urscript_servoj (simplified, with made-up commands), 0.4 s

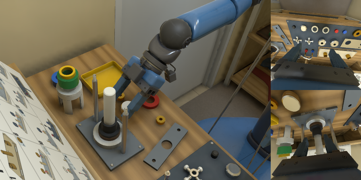R joints -11 10 85 -5 -51 7, 651 -118 108, 71 7 -71, -10 100 0, 54. L joints 1 0 123 0 -107 -1, 467 221 185, 28 0 -96, 0 100 0, 94. Torso joints 757. Base. Camera 916 297 703, -41 -54 -73, -84 54 6
right: servoj([-0.1974, 0.1812, 1.4895, -0.0946, -0.8882, 0.1301])
right: rq_move(109)
left: servoj([0.0166, 0.0030, 2.1393, 0.0042, -1.8631, -0.0171])
left: rq_move(0)
set_torso([0.757])
set_base([0.000, 0.000, 0.0000])

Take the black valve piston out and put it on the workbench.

right: servoj([-0.2009, 0.2879, 1.2428, -0.1054, -0.7484, 0.1499])
left: servoj([0.0177, 0.0021, 2.1405, 0.0053, -1.8630, -0.0179])
set_base([0.000, 0.000, 0.0001])
